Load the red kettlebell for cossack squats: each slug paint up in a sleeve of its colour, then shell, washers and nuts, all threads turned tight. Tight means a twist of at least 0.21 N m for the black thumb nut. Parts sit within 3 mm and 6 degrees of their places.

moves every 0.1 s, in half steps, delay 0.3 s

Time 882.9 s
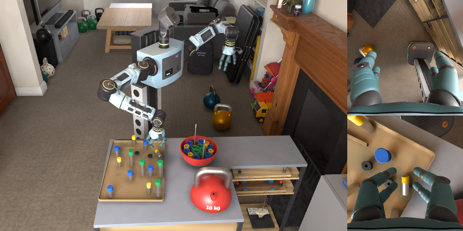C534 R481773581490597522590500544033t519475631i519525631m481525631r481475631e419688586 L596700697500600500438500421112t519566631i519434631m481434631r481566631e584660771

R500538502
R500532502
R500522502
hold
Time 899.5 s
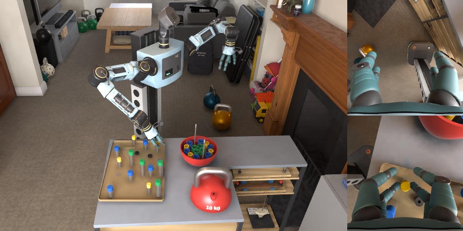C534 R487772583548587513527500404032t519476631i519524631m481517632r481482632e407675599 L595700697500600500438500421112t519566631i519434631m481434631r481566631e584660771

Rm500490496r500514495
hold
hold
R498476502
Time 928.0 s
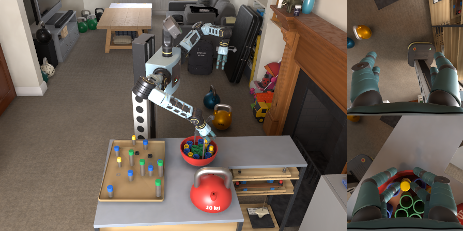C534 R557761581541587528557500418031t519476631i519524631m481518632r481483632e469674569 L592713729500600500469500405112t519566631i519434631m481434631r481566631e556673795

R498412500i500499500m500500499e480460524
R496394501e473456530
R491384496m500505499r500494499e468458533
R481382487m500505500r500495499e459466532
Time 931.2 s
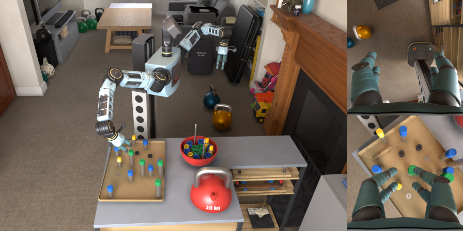C534 R438757552530586541581499442031t519476631i519524631m481524631r481475631e425679599 L592713730500600500469500405112t519566631i519434631m481434631r481566631e556673795

R498510500498498502500
hold
hold
hold
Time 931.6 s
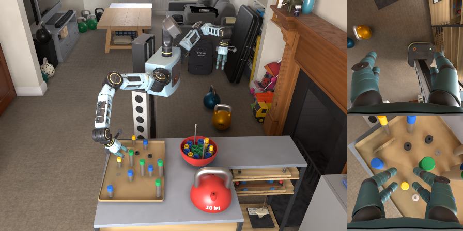C534 R435766553529586541582500442031t519476631i519524631m481524631r481475631e425683597 L592713729500600500469500405112t519566631i519434631m481434631r481566631e556673795

hold
hold
R500500500
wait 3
R498512500
R498524500
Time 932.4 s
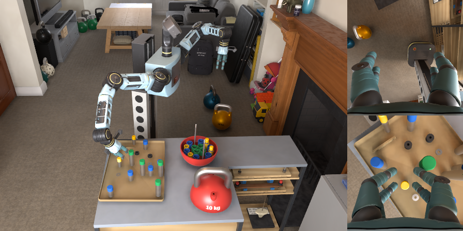C534 R435766552529587541582500443031t519476631i519524631m481524631r481475631e425683597 L592713729500600500469500405112t519566631i519434631m481434631r481566631e556673795

R498534500
R498536498
R498526500
hold
hold
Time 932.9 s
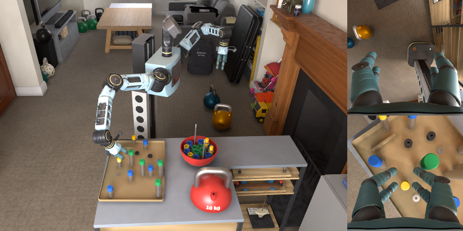C534 R435769552529587541582500443031t519476631i519524631m481524631r481475631e425684596 L592713729500600500469500405112t519566631i519434631m481434631r481566631e556673795

hold
hold
Rm500492500r500509500
hold
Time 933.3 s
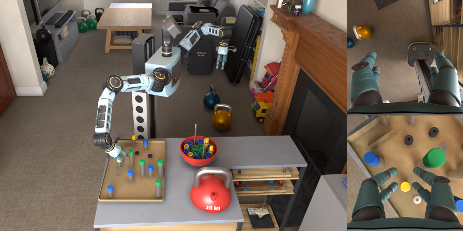C534 R435773552529587541582500443031t519476631i519524631m481524631r481475631e426686595 L592713729500600500469500405112t519566631i519434631m481434631r481566631e556673795

hold
hold
Rm500495499r500505499
Rm500493499r500507499
Rm500491498r500509498
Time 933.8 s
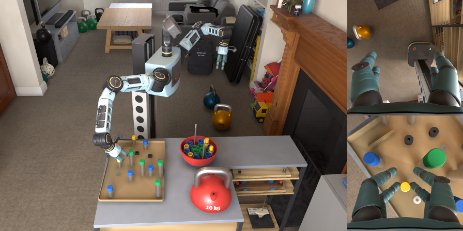C534 R435773552529587541582500443031t519476631i519524631m481518631r481482631e426686595 L592713729500600500469500405112t519566631i519434631m481434631r481566631e556673795

Rm500489498r500510498
R500500500m500488496r500511497
Rm500487495r500512496
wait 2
R500476502
R500452502
R500428502
R500416500
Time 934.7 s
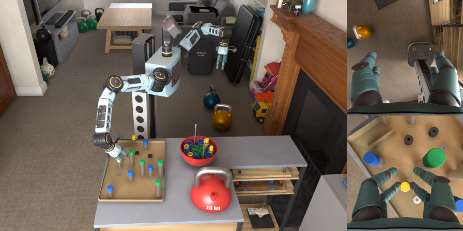C534 R435773552529587541582500443031t519476631i519524631m481516632r481483632e426686595 L592713729500600500469500405112t519566631i519434631m481434631r481566631e556673795

R504410499
R509406494502504500500
R528408485502506500500e513458506
R548414473500512500500e519462492
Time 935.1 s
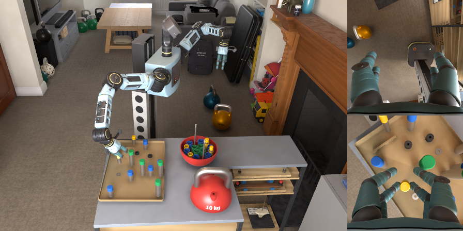C534 R435762552528587541582500443031t519476631i519524631m481516632r481483632e425680599 L592713729500600500469500405112t519566631i519434631m481434631r481566631e556673795

R575436455500516500500
R597458443500520498500
R611478432500524498500
R617492429500526498500
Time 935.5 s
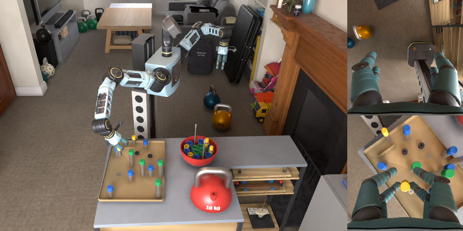C534 R438749550529587540580500441031t519476631i519524631m481516632r481483632e427675599 L592713729500600500469500405112t519566631i519434631m481434631r481566631e556673795

R620498426500528498500e528530446
R621500428500528498500
R626500435500528498500
R628500445498530498500
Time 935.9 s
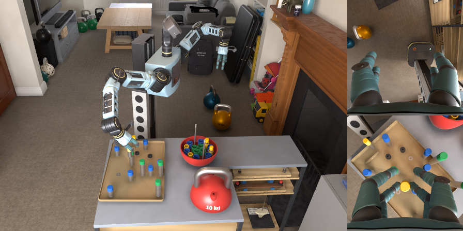C534 R455744540534587537573500432031t519476631i519524631m481516632r481483632e431675593 L592713729500600500469500405112t519566631i519434631m481434631r481566631e556673795

R634500466498534500500
R636498488498536500500
R634498519498538498500
R627498549498536498500
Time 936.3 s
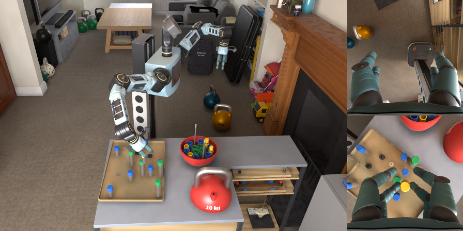C534 R477745527540587531560501420031t519476631i519524631m481516632r481483632e438679583 L592713729500600500469500405112t519566631i519434631m481434631r481566631e556673795

R612498576500536498500
R600498597500532498500
R588498611500530498500e474468544
R582498621500530498500
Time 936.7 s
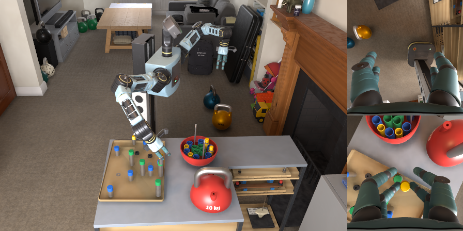C534 R499745530544587522543501410031t519476631i519524631m481516632r481483632e439676584 L592713729500600500469500405112t519566631i519434631m481434631r481566631e556673795

R577498624500528498500e481472540
R575498624500528498500e488472535
R575498624500526498500
R572502619500526498500
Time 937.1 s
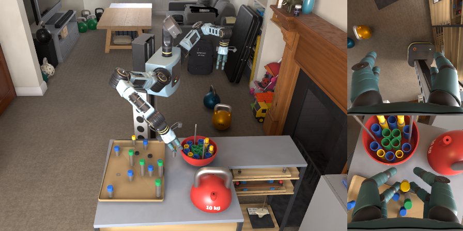C534 R514745546547587513527500404031t519476631i519524631m481516632r481483632e436671590 L592713729500600500469500405112t519566631i519434631m481434631r481566631e556673795

R554516593502520498500
R535530565
R517532533502506498500
R507524515
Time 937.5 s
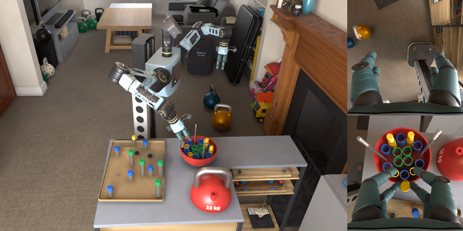C534 R524745563548587506514499401031t519476631i519524631m481516632r481483632e436666593 L592713729500600500469500405112t519566631i519434631m481434631r481566631e556673795

hold
R498504502
hold
R498500500
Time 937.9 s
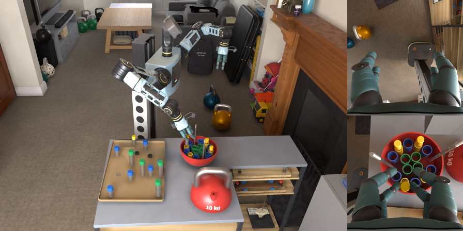C534 R529750571549587504508500400031t519476631i519524631m481516632r481483632e441662592 L592713729500600500469500405112t519566631i519434631m481434631r481566631e556673795

hold
hold
R496502501
R494504501
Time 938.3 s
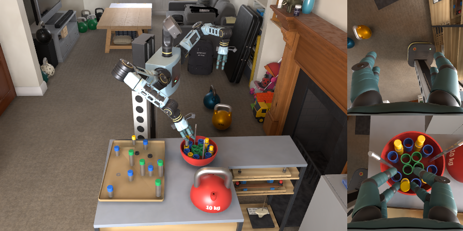C534 R529751571550587504508500400031t519476631i519524631m481516632r481483632e441662591 L592713729500600500469500405112t519566631i519434631m481434631r481566631e556673795

R494506501
hold
hold
hold
R498500502
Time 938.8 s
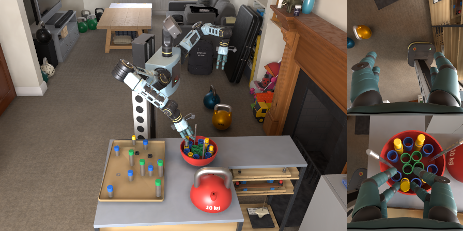C534 R529752571550587504508500400031t519476631i519524631m481516632r481483632e441663591 L592713729500600500469500405112t519566631i519434631m481434631r481566631e556673795

hold
hold
R498498500
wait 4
R496498503
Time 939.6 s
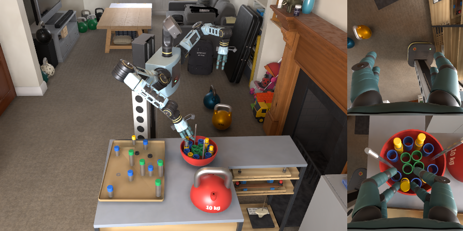C534 R529752571550587504508500400031t519476631i519524631m481516632r481483632e441663591 L592713729500600500469500405112t519566631i519434631m481434631r481566631e556673795

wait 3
R498500502
R498506502
R498512502
R498520502
R498526502
R498530502
R498534502
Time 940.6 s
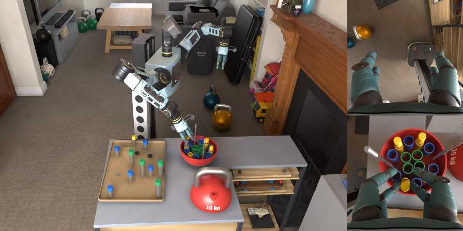C534 R529753571550587504508500400031t519476631i519524631m481516632r481483632e441663590 L592713729500600500469500405112t519566631i519434631m481434631r481566631e556673795

R496534503
R496524501
hold
R498502502
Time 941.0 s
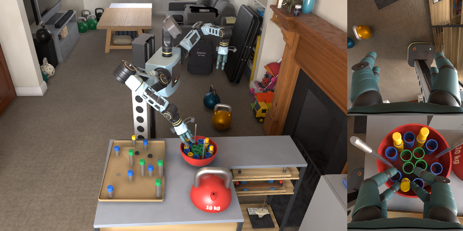C534 R529758571550587504508500400031t519476631i519524631m481516632r481483632e444663588 L592713729500600500469500405112t519566631i519434631m481434631r481566631e556673795

hold
R498500502
hold
Rm500499500r500501500
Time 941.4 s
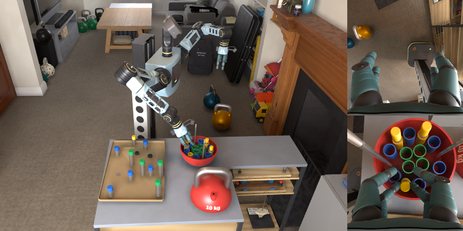C534 R529761571550587504508500400031t519476631i519524631m481516632r481483632e445664586 L592713730500600500469500405112t519566631i519434631m481434631r481566631e556673795

Rm500500501r500501500
Rt500501500i500499500m500501500r500499500
Rt500502500i500498500
R500490500m500499499
R500470500t500502500
R498462500t500501500i500499500
